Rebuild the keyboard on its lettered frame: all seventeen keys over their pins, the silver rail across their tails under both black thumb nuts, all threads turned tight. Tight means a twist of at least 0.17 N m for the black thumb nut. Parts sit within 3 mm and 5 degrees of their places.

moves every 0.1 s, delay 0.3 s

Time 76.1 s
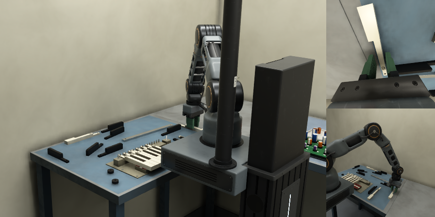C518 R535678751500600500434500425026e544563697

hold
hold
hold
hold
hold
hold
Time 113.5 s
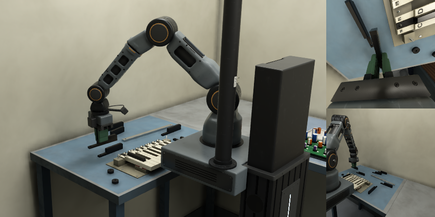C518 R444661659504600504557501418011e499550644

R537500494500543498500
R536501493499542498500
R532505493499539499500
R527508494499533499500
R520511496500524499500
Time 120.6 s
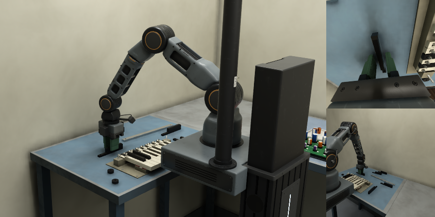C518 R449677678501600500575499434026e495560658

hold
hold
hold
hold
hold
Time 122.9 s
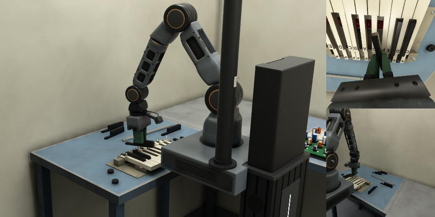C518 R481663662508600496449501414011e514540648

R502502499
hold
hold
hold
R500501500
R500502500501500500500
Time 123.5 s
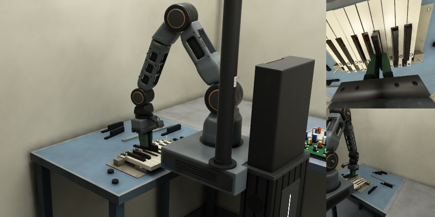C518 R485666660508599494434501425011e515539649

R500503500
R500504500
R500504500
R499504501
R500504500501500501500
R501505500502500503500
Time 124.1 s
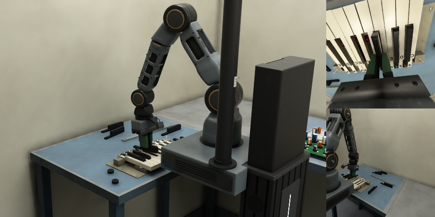C518 R485667660508600494433501425011e514540649

R501505499503500503500
R500505499503500503500
R500506500503500503500
R501506500502500503500
R501505500502500502500
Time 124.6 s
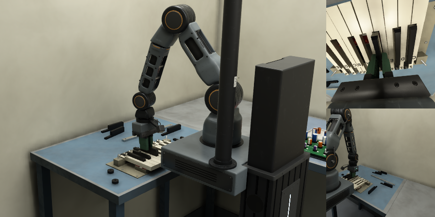C518 R485669660505600497433501425011e513541649

hold
hold
hold
R500500500500500500510
R500500500500500500505
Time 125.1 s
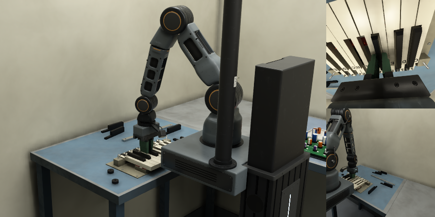C518 R485672660501600501433501425011e511542649

hold
hold
hold
hold
hold
hold
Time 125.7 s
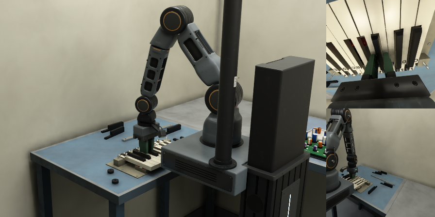C518 R485672660501600501433501425016e511542649

R499495501500499500500
R497490503500497500500
R491488510500491500500
R483489518500485500510
R475493528500477500500
R470497535500470500500
R467500542500466500500
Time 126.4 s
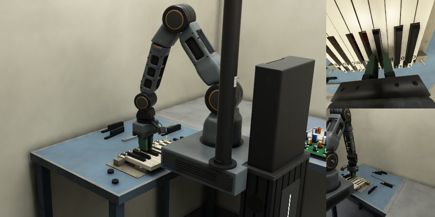C518 R484669662501600501438501421016e513540649

R467500546500464500500
R469500549500464500500
R471499550500464501500
R473500552500464501500
R475500553501464500500
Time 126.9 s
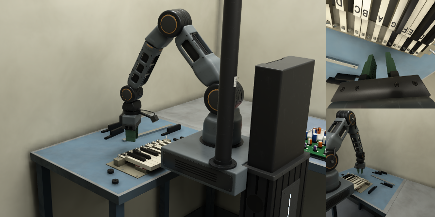C518 R468667680501600500486501401026e509546657

R478500555501464500500
R480500556501464500500
R484504552500468500500
R487509546500472500500
R492512533501480501500
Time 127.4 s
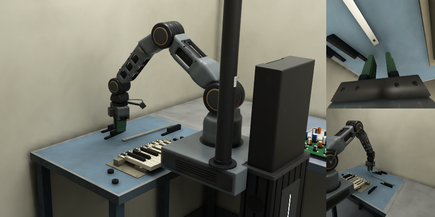C518 R453667708500600500550500413026e503559670

R495511521501487501500
R498506509
hold
R500500500
R500500500500500500500
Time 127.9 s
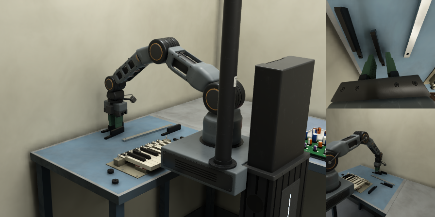C518 R447671728500600500582500443026e500575681

hold
hold
R500508498
R499516498500499500500
R499517498
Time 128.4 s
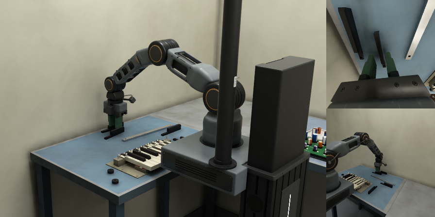C518 R447672729500600500583500444026e500576681

R499510500
R500504500
hold
hold
R500500500500500500474
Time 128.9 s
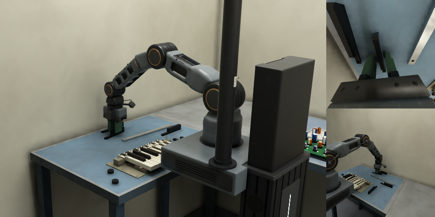C518 R447677728500600500583500444026e499580682

hold
hold
hold
hold
hold
hold
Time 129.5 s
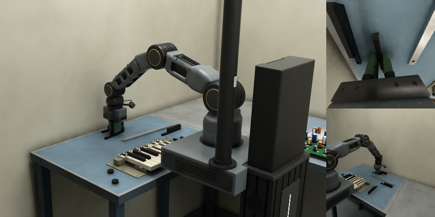C518 R447678728500600500583500444012e499580682

hold
R503485494500504500500
R506470486501509499500
R511455473501518499500
R516452461501526499500
R521465452501532499500
R526484447500537498500
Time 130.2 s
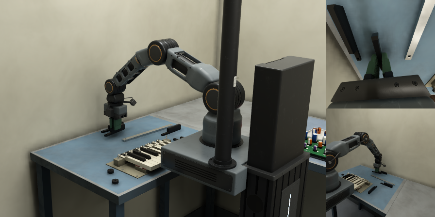C518 R448672726500600501580500439011e500573679

R529497446500539497500
R531500446500539497500
R534501447500539497500
R535501450499539498500
R536501451499540498500
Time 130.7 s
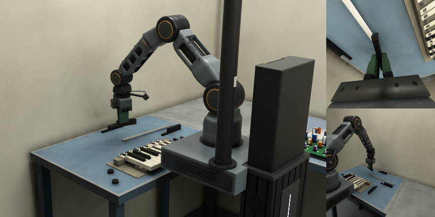C518 R460658702503600502533501406011e509550665

R537502453498539498500
R535508459498535498500
R531515466498530498500
R522519476499522498500
R514517486499514499500
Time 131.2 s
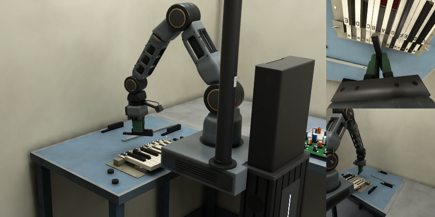C518 R479658676507600498463501407011e518539653

R507511494
R502504498500502500500
hold
hold
R500500501
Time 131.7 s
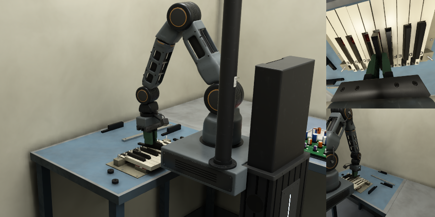C518 R490665665508599494434500425011e517539652

R500501501
R500502500501500499500
R500503499
R500503499
R500504500
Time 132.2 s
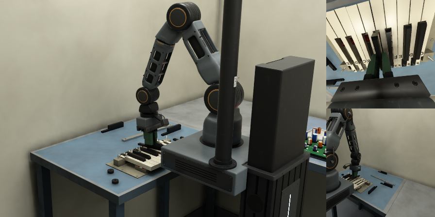C518 R490666665508599494433501425011e517539652

R500504501
R500504500501500501500
R500505500502500502500
R501505499502500503500
R501506499502500503500
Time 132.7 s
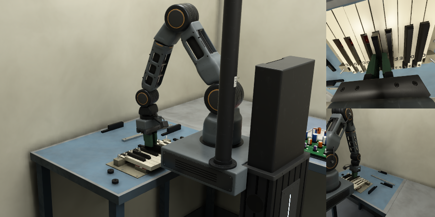C518 R490668665509599495433502425011e515540652

R500506500503500503500
R500506500503500503500
R501505500503500503500
hold
hold
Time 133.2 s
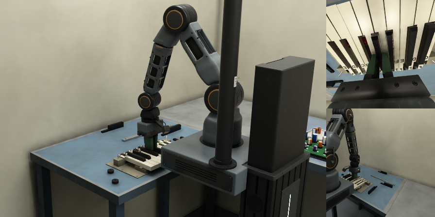C518 R490671665504600499433502426011e514541652

hold
R499500500500500500510
R500500500500500500505
hold
R500500500
hold
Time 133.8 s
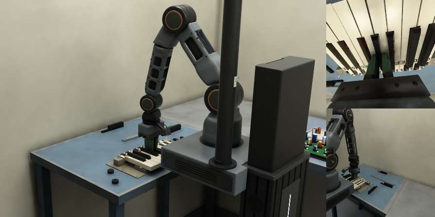C518 R490672665501600501433502426011e513541652

hold
hold
hold
hold
R499495501500499500500
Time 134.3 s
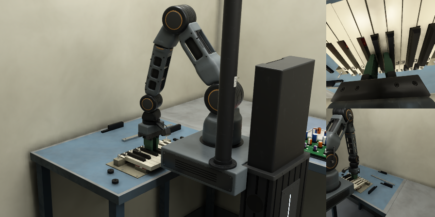C518 R490672665501600501433502426016e513541652

R497490503500498500500
R490488510500493500500
R483489518500488500518
R474493529500482500500
R468497537500477500500
R466500542500473500500
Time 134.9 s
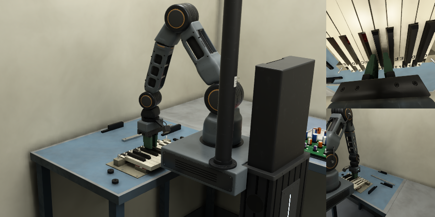C518 R488669666501600501437502423016e515540652

R465500546500472500500
R468499548500472500500
R469499550500472500500
R470500552500472500500
R472500553500472500500
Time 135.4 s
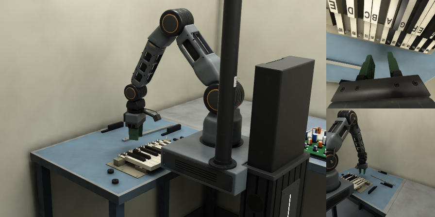C518 R471667686501600501474501403034e511546660

R475500554500472501500
R477499556500472501500
R479500558501472500500
R480501558501472500500
R483505553500475501500
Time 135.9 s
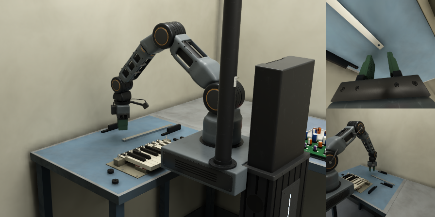C518 R456667713500600500524500403034e505560673

R487508547500479501500
R492511534501485500500
R495511520501490500500
R497507510
hold
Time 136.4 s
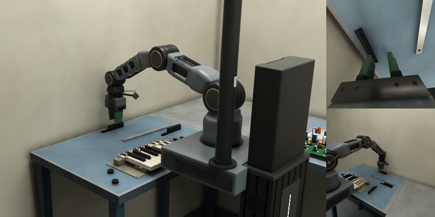C518 R446668741500600499565499424034e501585686

hold
hold
R498505499
R496512499500499500500
R497518500
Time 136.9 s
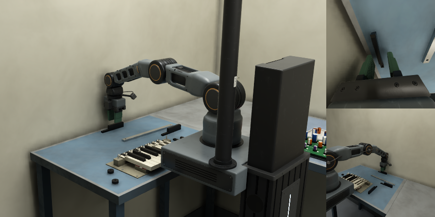C518 R444671746500600500572500430034e500596688

R499519501
R500516501
R500510500
R500505500
hold
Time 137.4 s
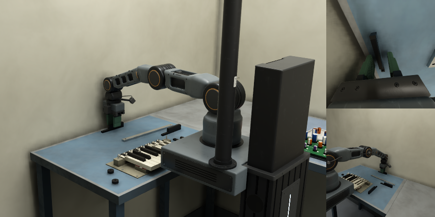C518 R443678746500600500572500431034e500603688

hold
R500500500500500500481
hold
hold
hold
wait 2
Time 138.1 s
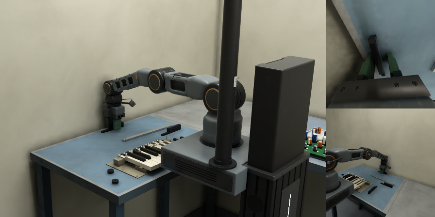C518 R443681746500600500572500431034e500606688

hold
hold
R500499500
R500494500
R500489500
R500491500
